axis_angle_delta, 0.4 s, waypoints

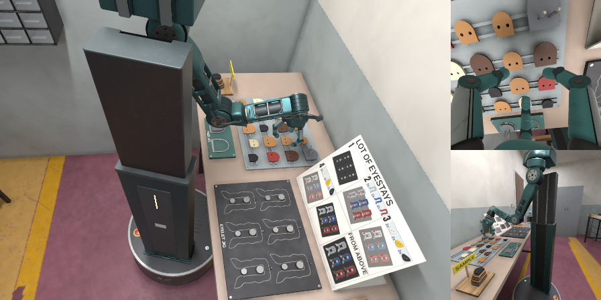R 199 -430 80, 0 1 -100, -93 36 1, 66, tips 0 -41 152, 36 21 152, -36 21 152. Base. Camera -618 -240 979, 60 4 -80, 19 -98 10

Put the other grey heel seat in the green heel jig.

position: -1.5 -11.9 -4.0; rotation: -0.75 -0.11 -0.66 1.0; gripper: 6.6; thumb: 0.0 0.0 0.0; index: 0.0 0.0 0.0; middle: 0.0 0.0 0.0
base: 0.0 0.0 0.0
